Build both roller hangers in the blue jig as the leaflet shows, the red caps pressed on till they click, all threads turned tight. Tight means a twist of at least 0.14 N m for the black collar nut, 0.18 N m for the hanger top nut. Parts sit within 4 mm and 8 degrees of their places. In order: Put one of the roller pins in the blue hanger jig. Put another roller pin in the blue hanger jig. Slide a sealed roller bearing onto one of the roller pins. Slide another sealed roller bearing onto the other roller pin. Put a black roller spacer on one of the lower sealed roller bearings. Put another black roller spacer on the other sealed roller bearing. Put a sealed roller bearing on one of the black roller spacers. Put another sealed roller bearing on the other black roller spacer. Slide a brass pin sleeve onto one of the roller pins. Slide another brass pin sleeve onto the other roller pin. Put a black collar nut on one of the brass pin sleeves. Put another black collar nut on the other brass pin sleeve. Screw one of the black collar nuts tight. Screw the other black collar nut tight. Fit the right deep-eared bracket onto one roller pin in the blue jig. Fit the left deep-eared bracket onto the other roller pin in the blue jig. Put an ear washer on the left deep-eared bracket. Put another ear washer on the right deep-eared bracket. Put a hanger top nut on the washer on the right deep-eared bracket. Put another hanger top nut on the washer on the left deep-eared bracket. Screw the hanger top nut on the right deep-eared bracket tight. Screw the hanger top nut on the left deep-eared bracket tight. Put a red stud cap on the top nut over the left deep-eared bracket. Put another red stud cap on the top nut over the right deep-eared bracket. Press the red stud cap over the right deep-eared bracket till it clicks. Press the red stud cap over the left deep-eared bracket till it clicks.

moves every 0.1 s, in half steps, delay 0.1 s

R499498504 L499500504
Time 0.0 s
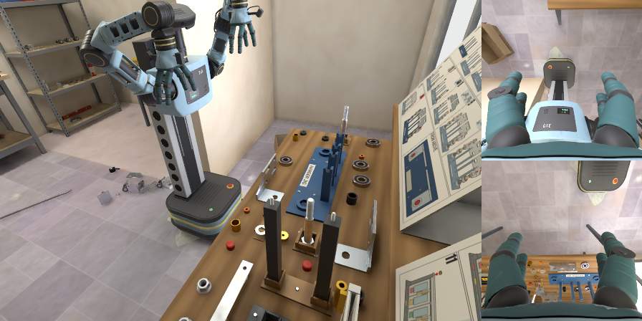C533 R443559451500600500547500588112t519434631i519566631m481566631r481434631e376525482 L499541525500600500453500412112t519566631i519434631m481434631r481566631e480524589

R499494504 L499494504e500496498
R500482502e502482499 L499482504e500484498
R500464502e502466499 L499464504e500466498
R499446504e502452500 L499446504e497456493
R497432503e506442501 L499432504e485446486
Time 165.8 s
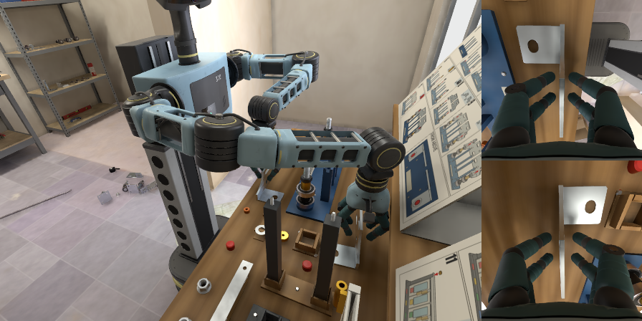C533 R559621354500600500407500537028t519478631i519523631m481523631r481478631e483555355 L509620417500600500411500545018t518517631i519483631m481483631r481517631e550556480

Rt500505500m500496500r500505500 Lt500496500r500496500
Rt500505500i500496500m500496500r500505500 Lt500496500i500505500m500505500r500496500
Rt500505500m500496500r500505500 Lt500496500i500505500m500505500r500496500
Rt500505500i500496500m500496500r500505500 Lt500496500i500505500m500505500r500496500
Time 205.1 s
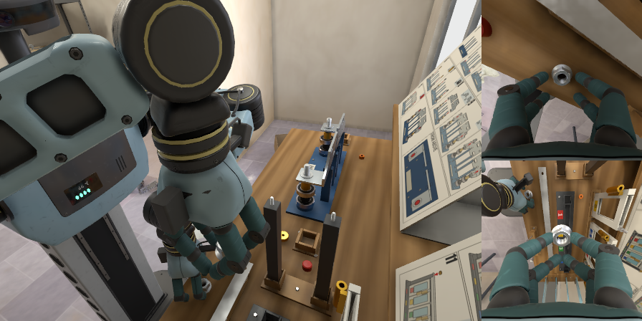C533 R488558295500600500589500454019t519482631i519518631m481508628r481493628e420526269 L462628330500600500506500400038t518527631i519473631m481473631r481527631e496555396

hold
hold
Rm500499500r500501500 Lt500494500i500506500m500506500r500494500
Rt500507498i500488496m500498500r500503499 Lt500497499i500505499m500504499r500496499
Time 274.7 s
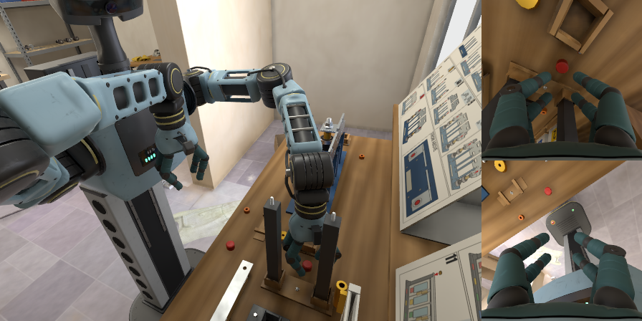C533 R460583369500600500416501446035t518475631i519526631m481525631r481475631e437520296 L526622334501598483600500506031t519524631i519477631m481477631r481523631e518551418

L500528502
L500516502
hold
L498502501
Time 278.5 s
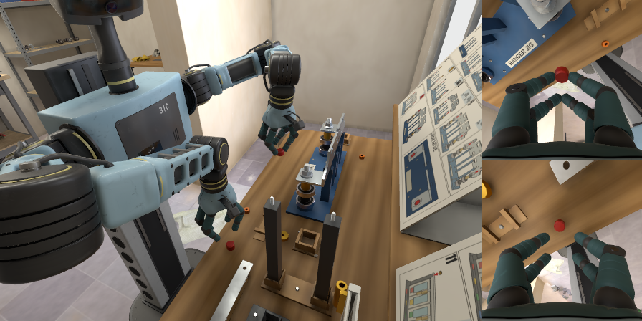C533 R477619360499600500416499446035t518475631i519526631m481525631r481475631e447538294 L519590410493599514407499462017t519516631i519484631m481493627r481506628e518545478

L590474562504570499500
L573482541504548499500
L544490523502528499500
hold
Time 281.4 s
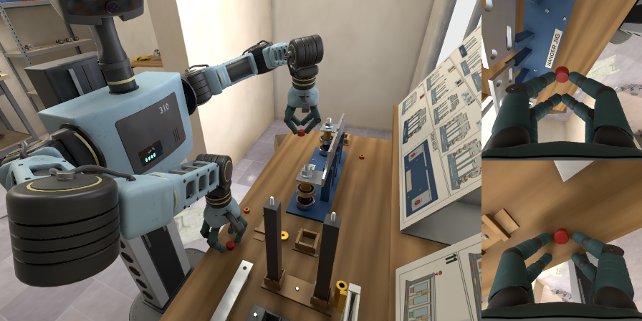C533 R478629360500600500416500445025t518480631i519521631m481521631r481479631e450542296 L537584423502599517401500512017t519517631i519484630m481493627r481506628e515547485

Rt500504500i500495500m500495500r500504500
Rt500504500
Rt500498501i500502501m500497501r500502501
Rt500501500i500498499m500499500r500501500
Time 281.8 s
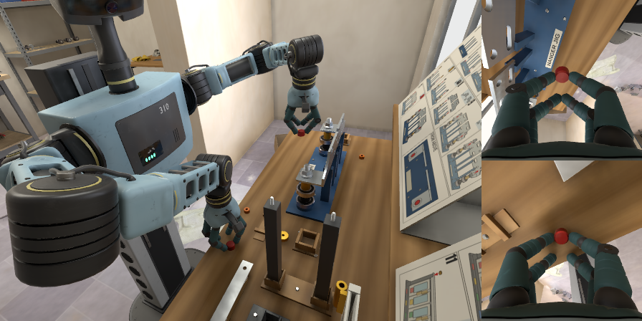C533 R478629360500600500416500445020t518482631i519518631m481515631r481484631e450542296 L537584423502599517401500512017t519517631i519484630m481493627r481506628e515547485

Rt500505498i500492497m500495498r500505498
Rt500509497i500487495m500490496r500510496
Rt500509497i500486495m500489495r500511496 Lt500491497i500512495
R498488500m500492497
R498468500
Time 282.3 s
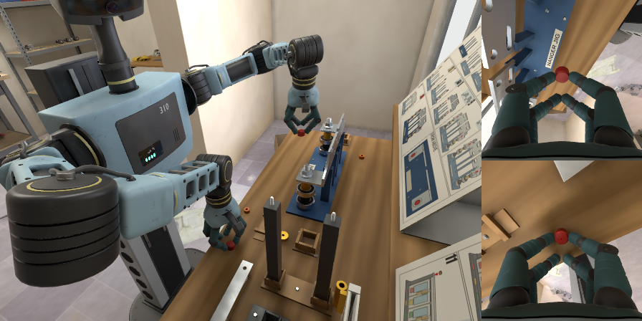C533 R478629360500600500416500445017t518483630i519516630m481507628r481492628e450542296 L537584423502599517401500512017t519517631i519484630m481493627r481506628e515547485

R504442499500488500500m500497499r500503499
R517418498500468500500
R536406496502440500500
R555408494502410500500
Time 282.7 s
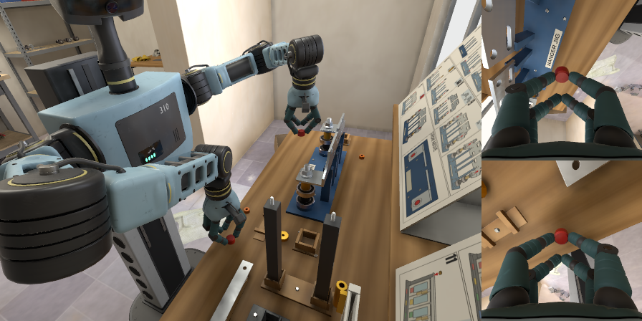C533 R479621359500600500420500440017t518483630i519516630m481506628r481493628e448539295 L537584423502599517401500512017t519517631i519484630m481493627r481506628e515547485

R565416493500390500500
R569426493500378498500
R571434494500372498500e515496516
R569438493500370498500e518498519
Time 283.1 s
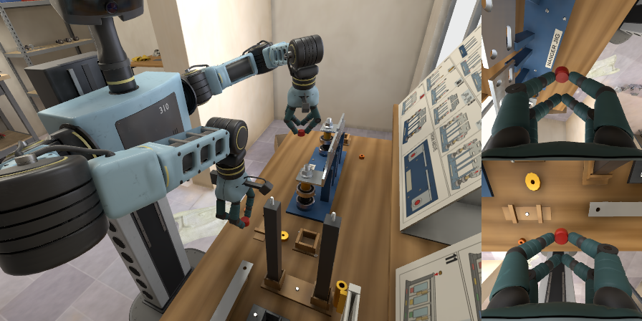C533 R489607358500600500463500407017t518483630i519516630m481506628r481493628e448536296 L537584423502599517401500512017t519517631i519484630m481493627r481506628e515547485

R571440494500370498500e521498523
R571440494500370498500
R573438494500374498500
R573438494500382498500
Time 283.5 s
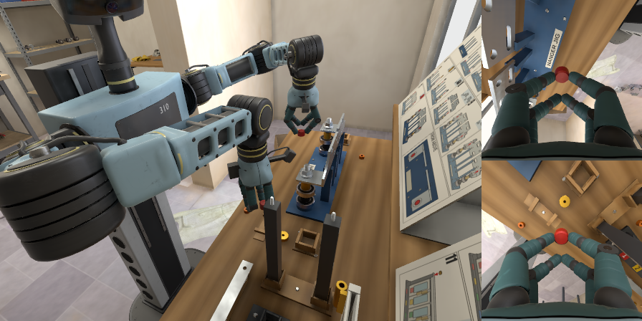C533 R501597357500600500534500406017t518483630i519516630m481506628r481493628e451536299 L537585423502599517401500512017t519517631i519484630m481493627r481506628e515547485

R569444493500400498500
R559452493500424498500
R542464495499450498500
R523478497499472498500
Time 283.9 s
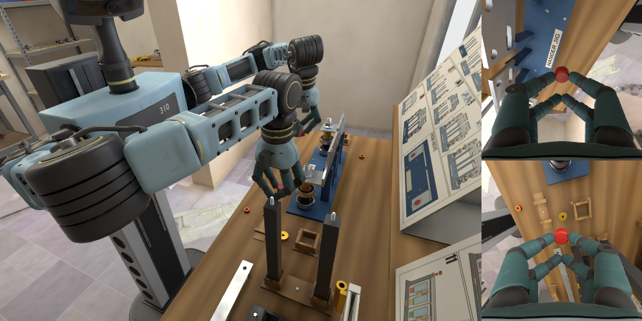C533 R513588356500600501581501441017t518483630i519516630m481506628r481493628e456536304 L537585423502599517401500512017t519517631i519484630m481493627r481506628e515547485

hold
hold
hold
hold
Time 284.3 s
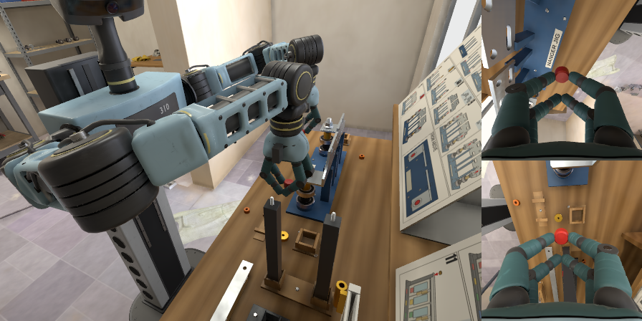C533 R516585356500600500587500451017t518483630i519516630m481506628r481493628e457536306 L537584423502599517401500512017t519517631i519484630m481493627r481506628e515547485

hold
hold
hold
R497500497
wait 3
R496498499 B500501500
B497509500
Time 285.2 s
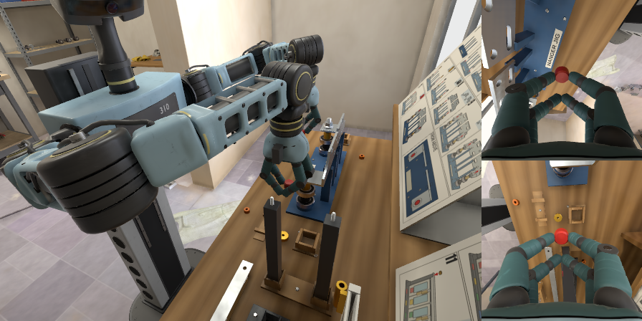C533 R516585356500600500587500451017t518483630i519516630m481506628r481493628e457536306 L537584423502599517401500512017t519517631i519484630m481493627r481506628e515547485

B491522500
B486535500
B484543500
B484544501
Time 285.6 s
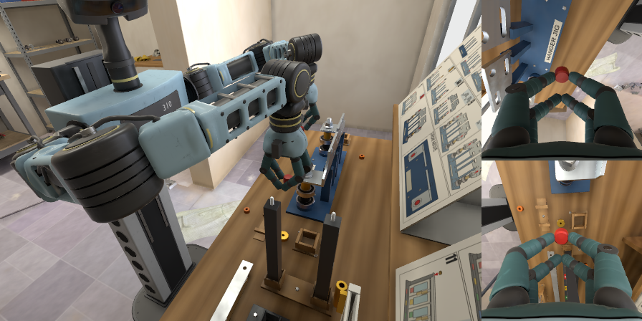C533 R516585363501600501587500451017t518483630i519516630m481506628r481493628e458536315 L538584431502598518401500512017t519517631i519484630m481493627r481506628e515547495

B485538501
B490526500
L494496488502500500500
hold
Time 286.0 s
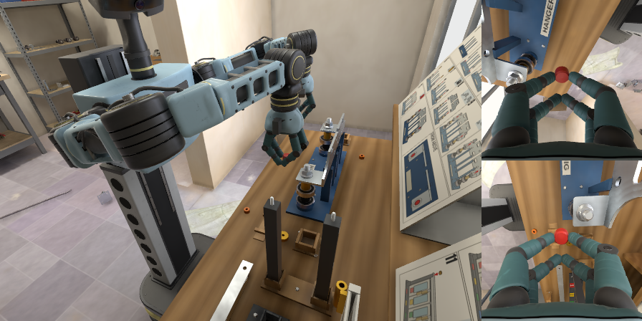C533 R519585384500600500587500451017t518483630i519516630m481506628r481493628e460536333 L540585451502599516401500512017t519517631i519484630m481493627r481506628e518547512

R496502491502500500500
hold
hold
R498496508
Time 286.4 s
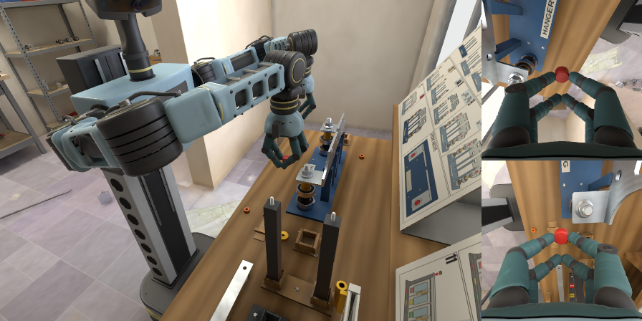C533 R518585381500600501587500451017t518483630i519516630m481506628r481493628e460536332 L540584448502598518401499512017t519517631i519484630m481493627r481506628e518547511

R498498500
hold
hold
hold
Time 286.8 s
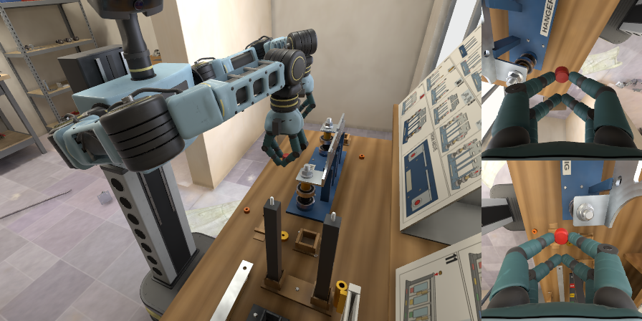C533 R519585382500600500587500451017t518483630i519516630m481506628r481493628e460536333 L540584450502599517401499512017t519517631i519484630m481493627r481506628e518547512

hold
R507498497500510500500 L516498510
R516498491500520500500 L537498519
R527500488500534500500 L570498533
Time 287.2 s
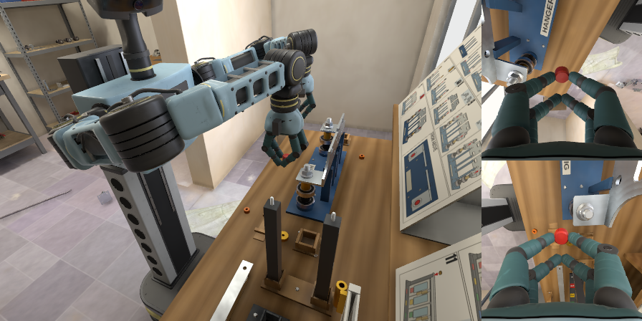C533 R519585382500600500587500450017t518483630i519516630m481506628r481493628e460536333 L541584450502599517401499512017t519517631i519484630m481493627r481506628e518547512

R532500487500540500500 L594498544
R532498487498540500500 L611498554500500498500
R527498488498534500500 L612498557
R518498492 L594498548
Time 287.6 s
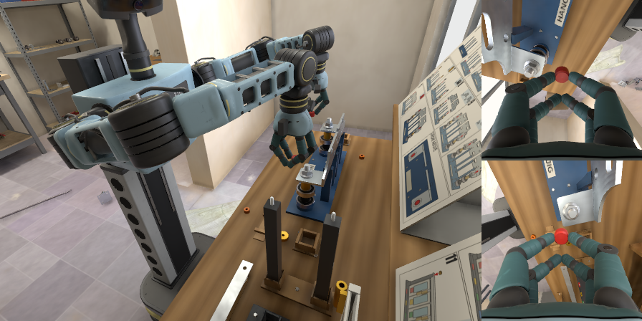C533 R524585380499600500575501434017t518483630i519516630m481506628r481493628e462536335 L555584456501599517401499512017t519517631i519484630m481493627r481506628e518548512

L570498537
R501498496500504498500 L542498522
hold
hold
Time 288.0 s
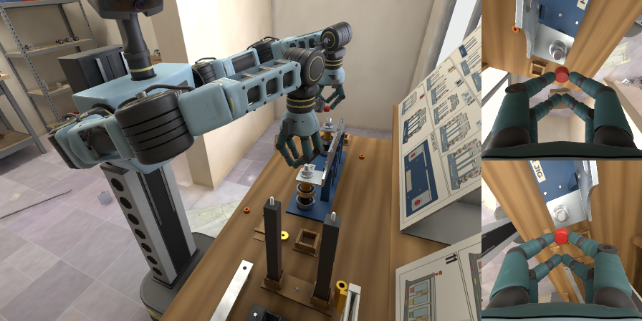C533 R527585379499600500569500427017t518483630i519516630m481506628r481493628e463536337 L567584463501599517401499512017t519517631i519484630m481493627r481506628e519548510

hold
L498498500500500498500
hold
hold
R506508510 L495506485t500491496i500512496
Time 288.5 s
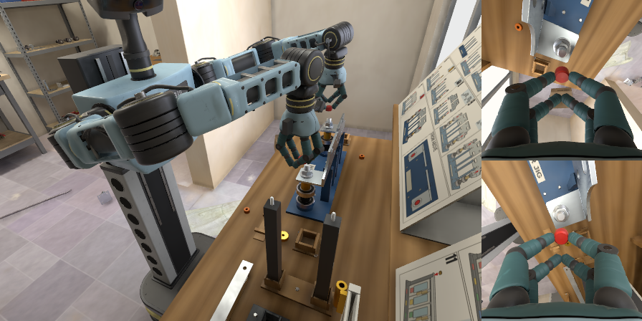C533 R527585379500600500568500427017t518483630i519516630m481506628r481493628e463536337 L569584463502598517401500512017t519517631i519484630m481493627r481506628e519548510

R516516520 L494514472
R521522523 L494520466
R520524521 L495520470
R511522515 L497520479
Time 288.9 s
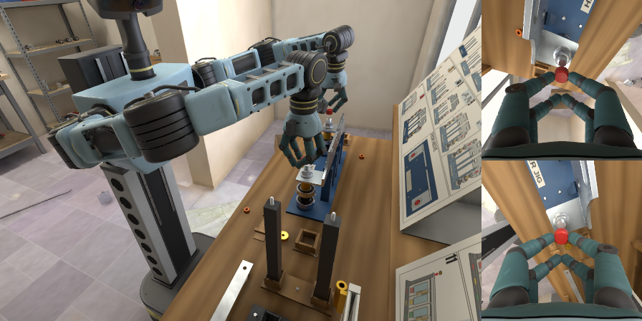C533 R529588382500600500568500427017t518483630i519516630m481506628r481493628e465537340 L569587460502598517401500512017t519516630i519483631m481493627r481506628e520548509

R503520507 L496518489
R500518502 L495518495
R498518500 L496516499
hold
